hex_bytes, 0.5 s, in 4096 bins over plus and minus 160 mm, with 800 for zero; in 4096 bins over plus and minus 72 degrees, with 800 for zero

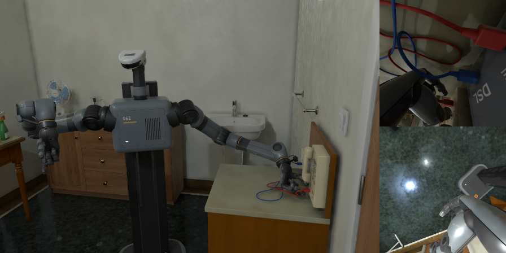R -541 387 997, 26 45 -85, -7 89 45, 41, tips 17 7 124, 27 85 125, 6 44 75, -13 40 67. L 475 600 1153, 47 6 -88, 42 -89 17, 13, tips 16 -25 123, 25 -67 125, 6 -43 69, -13 -42 61. Base. Camera 661, -1 26 97, 100 3 0

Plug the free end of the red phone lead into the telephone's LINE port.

80080080080080080093B8008008008008008008008008008008008007EF81E6C8800800800DB38097F480D8008008008007F3821802809827800800800
